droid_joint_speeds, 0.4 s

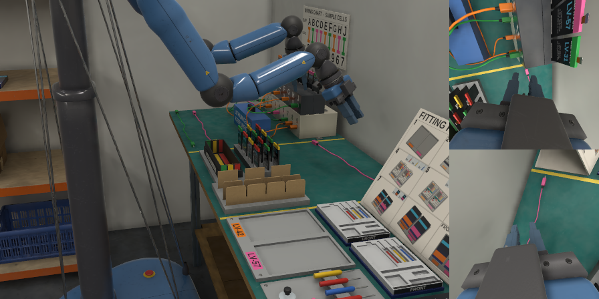R joints 0 25 87 -16 -81 65, 684 -279 181, 49 -28 -83, -83 -45 -34, 24. L joints -20 37 76 -11 -101 84, 657 53 204, 24 11 -97, 90 -39 18, 24. Torso joints 738. Base. Camera -121 -1540 622, 28 89 -35, 95 -30 -1

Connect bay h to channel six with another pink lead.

[0.23, 0.52, -0.72, -0.31, -0.14, 0.31, 0.75, -0.16, 0.33, -0.59, -0.14, 0.16, 0.87, 0.75, 0.000, 0.000, 0.000, 0.000]
